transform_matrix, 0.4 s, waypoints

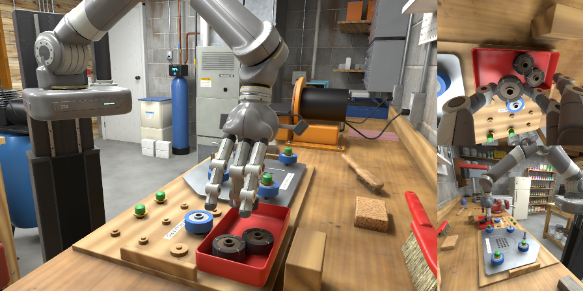R 713 157 991, 12 -21 -97, 48 -84 24, 49, tips 0 -37 175, 30 94 176, 0 35 178, -30 94 176. Camera 1115 -222 1234, -76 59 -26, 61 79 1
matrix: 0.869 0.481 0.120 0.713 0.495 -0.843 -0.208 0.157 0.001 0.240 -0.971 0.991; gripper: 0.049; thumb: 0.000 -0.037 0.175; index: 0.030 0.094 0.176; middle: 0.000 0.035 0.178; ring: -0.030 0.094 0.176

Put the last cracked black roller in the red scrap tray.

matrix: 0.868 0.483 0.120 0.714 0.497 -0.842 -0.208 0.157 0.001 0.240 -0.971 0.955; gripper: 0.034; thumb: 0.000 -0.021 0.171; index: 0.030 0.094 0.177; middle: 0.000 0.010 0.171
